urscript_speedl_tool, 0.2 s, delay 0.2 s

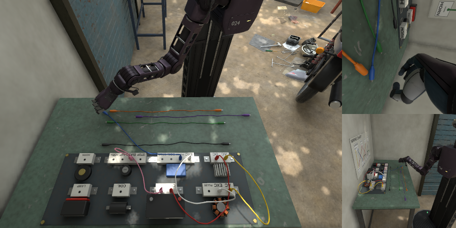R -317 571 433, -77 61 19, -25 0 -97, 9, tips 14 24 91, 15 55 91, 5 37 62, -8 34 56, -18 33 50. Base. Camera 636, 0 83 56, 100 0 0

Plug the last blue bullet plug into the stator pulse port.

speedl(in_tool([0.080, -0.004, 0.059, -0.02, 0.00, -0.02]), a=5)
rq_move(226)
set_thumb([0.000, 0.000, 0.000])
set_index([0.000, 0.000, 0.000])
set_middle([0.000, 0.000, 0.000])
set_ring([0.000, 0.000, 0.000])
set_little([0.000, 0.000, 0.000])
set_base([0.000, 0.000, 0.00])
